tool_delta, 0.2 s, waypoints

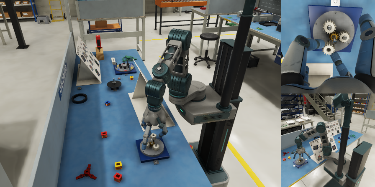R 62 717 773, 0 100 0, -86 0 51, 27, tips 0 -24 157, 97 0 156, 0 22 157, -97 0 156. Base. Camera 1656, 0 53 85, 100 0 0

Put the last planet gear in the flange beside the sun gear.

R500500510500500500485t500506497i500500500m500490495r499500500 B500500500
